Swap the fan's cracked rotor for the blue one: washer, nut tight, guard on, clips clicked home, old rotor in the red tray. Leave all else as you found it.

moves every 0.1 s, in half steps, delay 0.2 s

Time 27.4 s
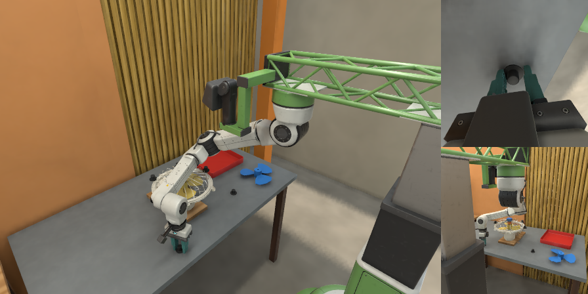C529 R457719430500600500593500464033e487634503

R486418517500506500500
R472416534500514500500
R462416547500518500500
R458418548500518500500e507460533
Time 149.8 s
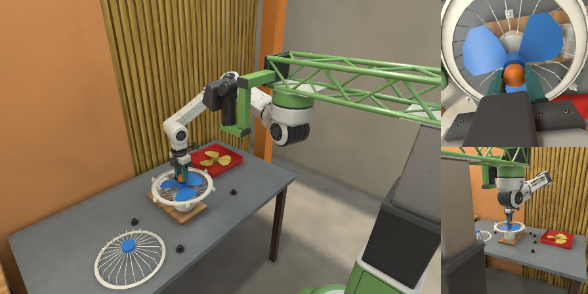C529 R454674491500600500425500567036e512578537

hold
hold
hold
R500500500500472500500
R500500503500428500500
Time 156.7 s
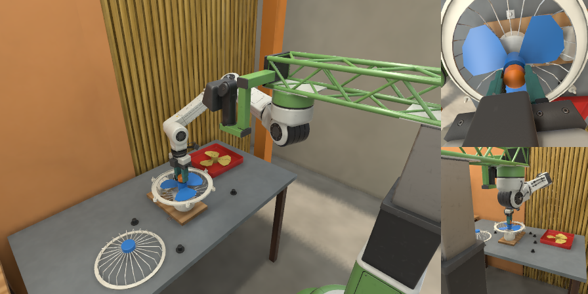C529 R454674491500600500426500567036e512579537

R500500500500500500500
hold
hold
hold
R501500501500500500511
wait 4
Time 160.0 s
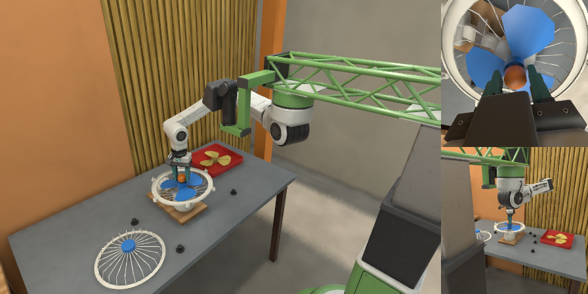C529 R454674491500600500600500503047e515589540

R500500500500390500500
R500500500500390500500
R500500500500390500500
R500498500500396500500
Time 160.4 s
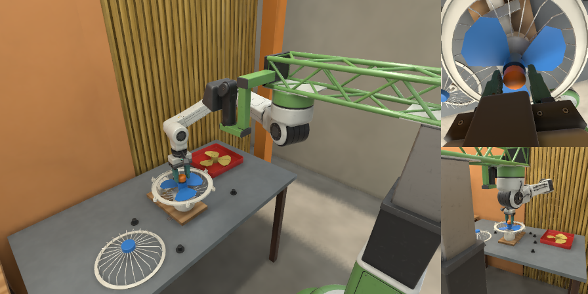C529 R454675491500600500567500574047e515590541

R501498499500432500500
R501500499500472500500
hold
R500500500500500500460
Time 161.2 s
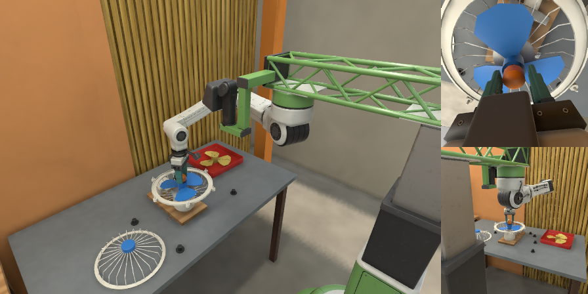C529 R454675491500600500522500598047e515591541

hold
hold
hold
R501500501501502499462
hold
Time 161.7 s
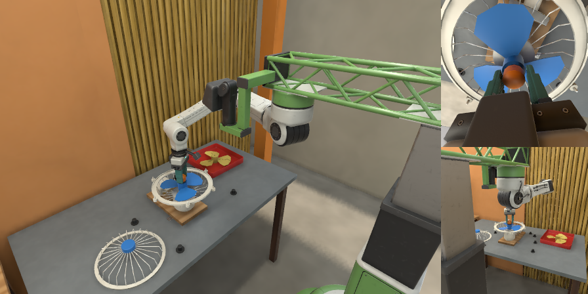C529 R454675491500600500522500598036e515591541

R501500504500506500500
R501500504500540500500
R501500504501582499500
R503500503501604499500
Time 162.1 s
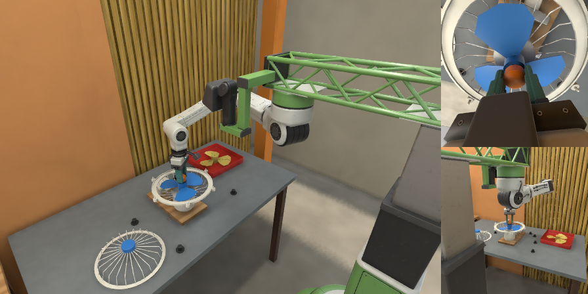C529 R454675491500600500527500596036e515591541

R501500501500610500500
R501500501501612499500
R501500504501612499500
R500500503500612500500
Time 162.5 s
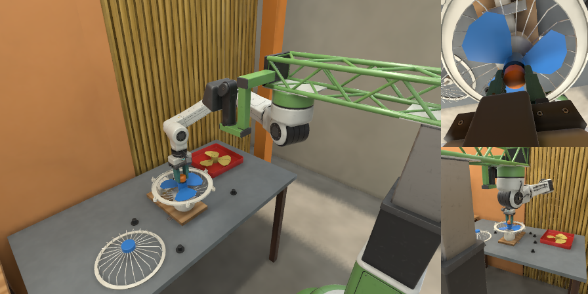C529 R454675491500600500585501553036e515590541

R500500503501610499500
R500500503500610497500
R500500503499610499500
R500500503499612499500
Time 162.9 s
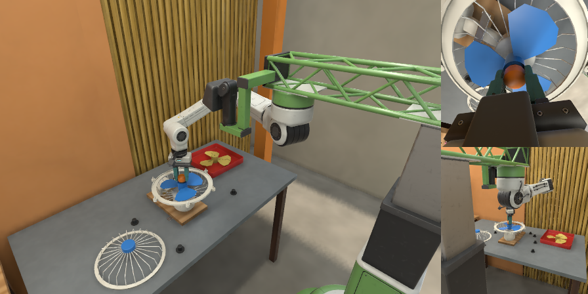C529 R454675491500600500597500475036e515589540

R500500503499612499500
R500500503499610499500
R500500503499610499500
R500500503499612499500
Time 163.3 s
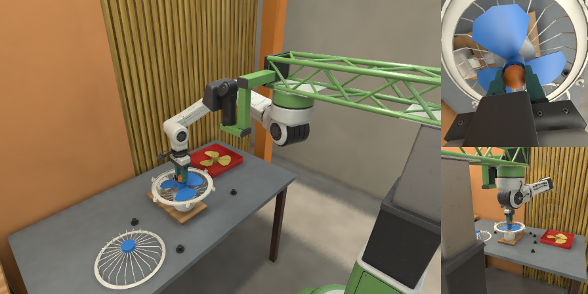C529 R454675491500600500549501413036e514587540

R500500503499612499500
R499500504500610500500
R499500504500610500500
R499500504499612501500
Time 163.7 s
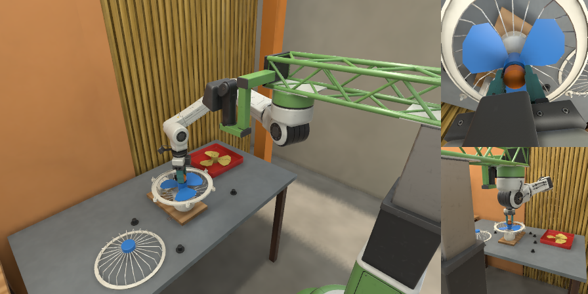C529 R454675491500600500471500404036e514586539

R499500504499612501500
R499500504500610500500
R499500504500610500500
R500500506500612500500
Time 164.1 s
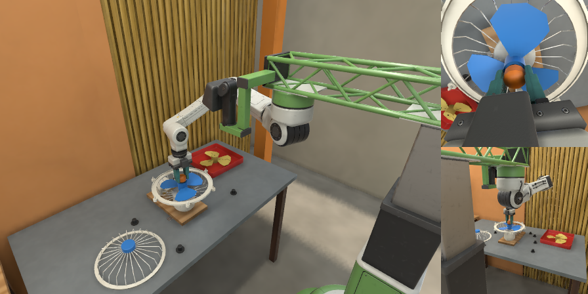C529 R454675491500600500411500455036e513584539

R500500506500612500500
R500500506500610500500
R500500506500606500500
R501500504500572500500
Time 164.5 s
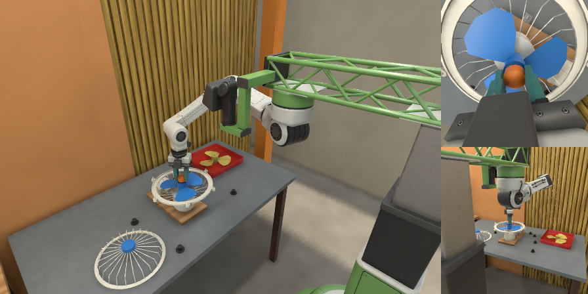C529 R454675490500600500406500533036e512582538

hold
R501500504
hold
hold
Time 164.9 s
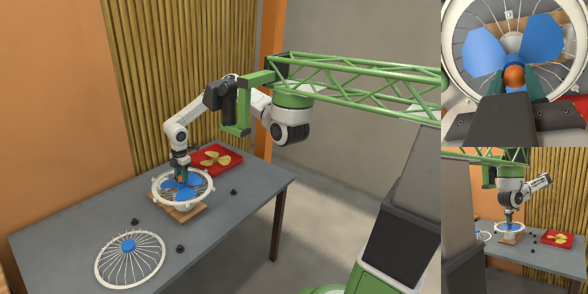C529 R454675491500600500427500568036e512580538

R500500500
hold
hold
hold
R500500500
hold
hold
hold
R500500500500500500511
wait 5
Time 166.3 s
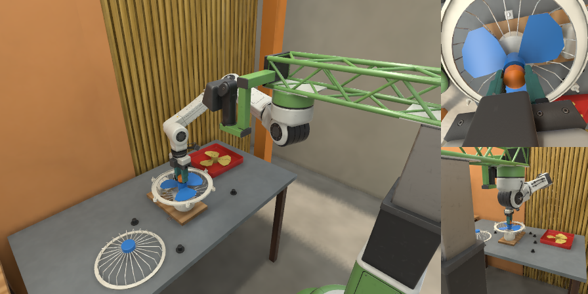C529 R454675491500600500427500568038e512580538

R501498499500492500500
R501498501500456500500
R501500504500416500500
R500500503500396500500
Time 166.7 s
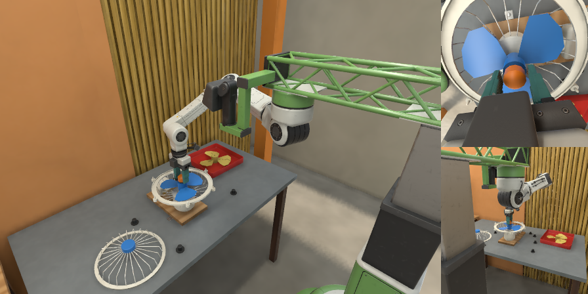C529 R454675490500600500423500564047e512581538

R500500500501390501500
R500500500501390501500
R500500500500390500500
R500498500500390500500
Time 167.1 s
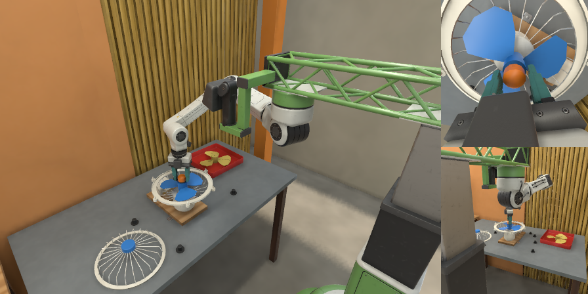C529 R454675491500600500400500493047e513583539

R501498501500390500500
R501500501500390500500
R500500500500392500500
R499500499500392500500
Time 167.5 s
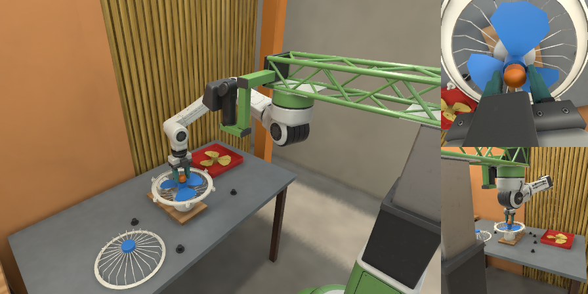C529 R454675491500600500436500423047e514585539

R501500499500390500500
R501500499500390500500
R500498500500390500500
R500498500500390500500
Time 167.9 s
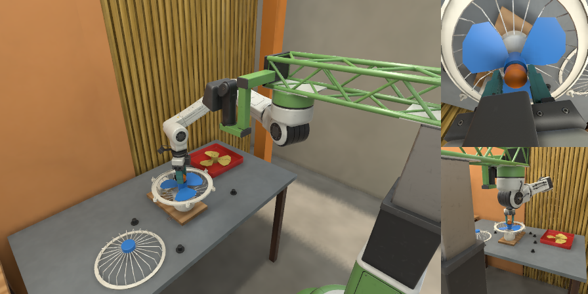C529 R454675491500600500511500401047e514587540

R500500500500390500500
R500500500499390501500
R500498500499390501500
R501498499500392500500
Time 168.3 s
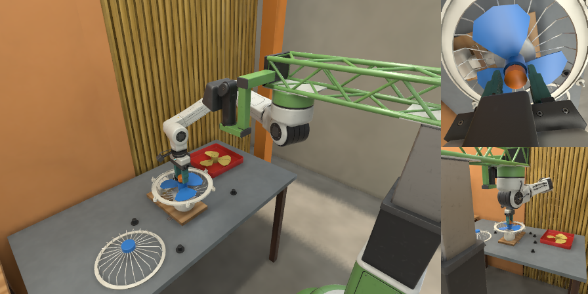C529 R454675491500600500579500439047e515589540

R500500500500392500500
R500500500500390500500
R501500501500390500500
R500500500500390500500
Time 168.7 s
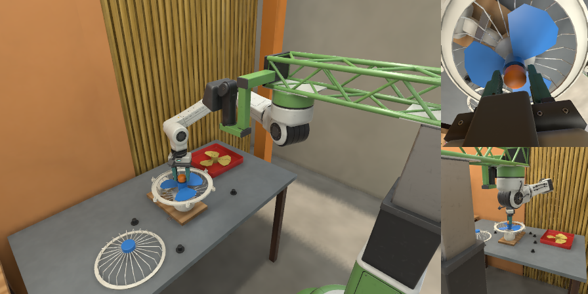C529 R454675491500600500599500514047e515590541

R500500500500390500500
R500498500501390501500
R500498500501398501500
R500500500500436500500
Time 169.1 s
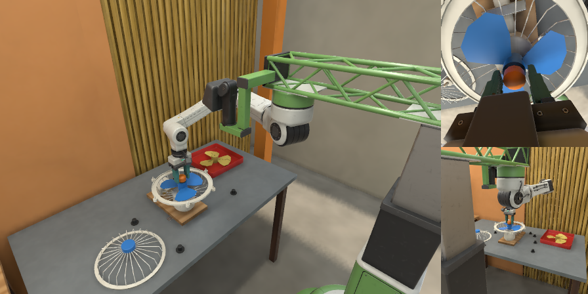C529 R454675491500600500558500582047e515591541

R501500499499476499500
hold
R500498500500500500460
R500500500501500501460
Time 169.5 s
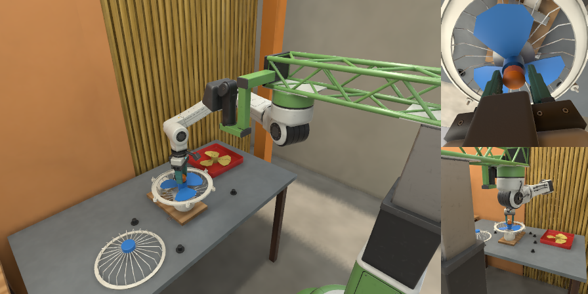C529 R454675491500600500522500597047e515591541

R500500500500500500460
hold
R500498500500500500460
R500498503501500501463
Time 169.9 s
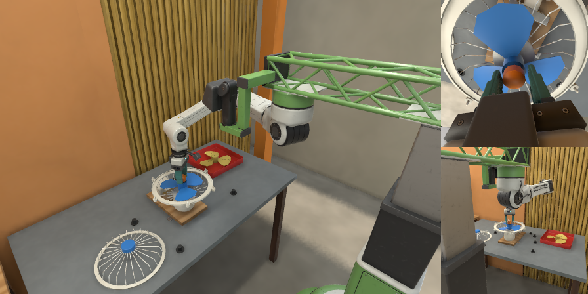C529 R454675491500600500522500597038e515591541

R500498503500508500500
R500498503501546499500
R500498503503586500500
R500498503501606499500
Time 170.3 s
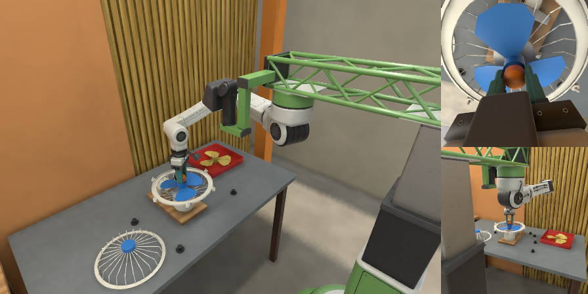C529 R454675491500600500528500596036e515591541

R500498503501610499500
R500498503501610499500
R500498503501612499500
R500498503501612499500
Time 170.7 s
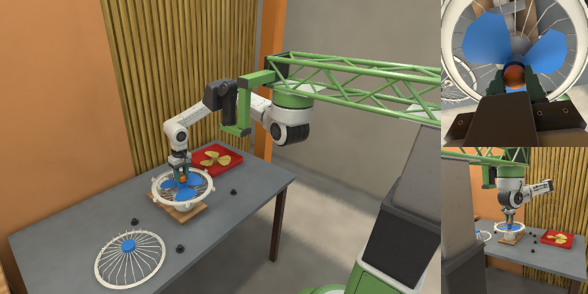C529 R454675491500600500586500551036e515590541

R500500503501610499500
R500500503501610499500
R500500503499610499500
R500500503499612499500
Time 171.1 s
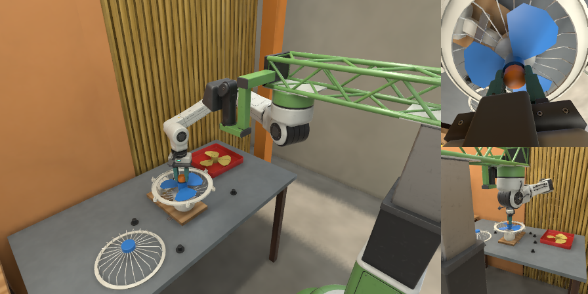C529 R454675491500600500596500473036e515589540

R500500503499612499500
R499500501499612499500
R499500501499610499500
R499500501499610499500
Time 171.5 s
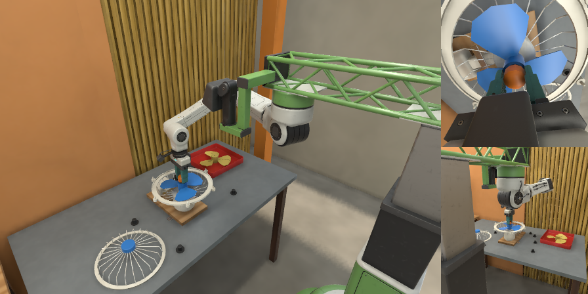C529 R454675491500600500547500412036e514588540

R500500503499610499500
R500500503499612499500
R500500503500612500500
R500500503500612500500
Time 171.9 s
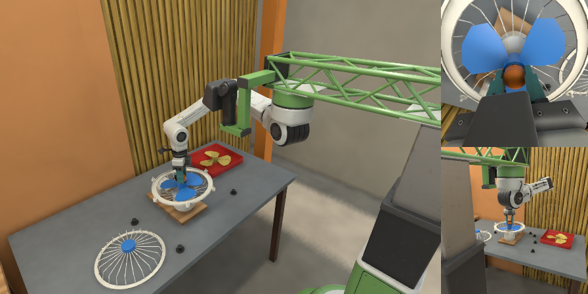C529 R454675491500600500470500405036e514586539

R500500503500610500500
R499500504500610500500
R499500504500610500500
R499500504500612500500
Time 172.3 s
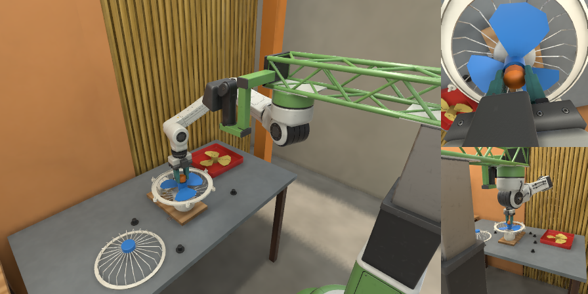C529 R454675491500600500410500456036e513584539

R500500503500612500500
R500500503500610500500
R500500503500604500500
R500500503500566500500
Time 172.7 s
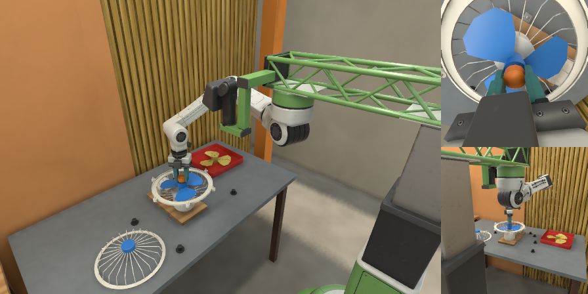C529 R454675491500600500406500534036e512582538

R500500503500526500500
hold
hold
R500500503500500500511
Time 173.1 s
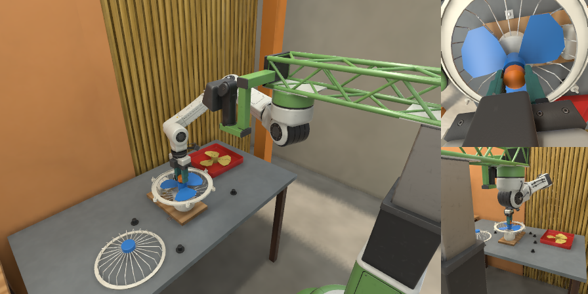C529 R454675491500600500426500568036e512581538

hold
hold
hold
R500498500
hold
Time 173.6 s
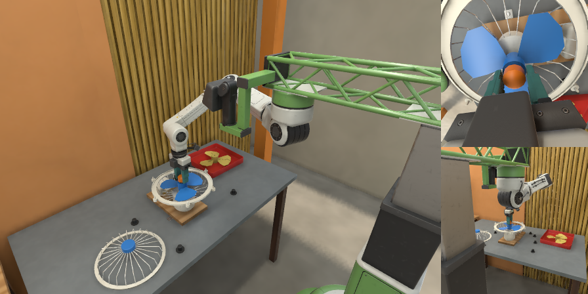C529 R454675491500600500427500568047e512581538

R500498500500492500500
R500500500500456500500
R500500500500418500500
R501500499500398500500
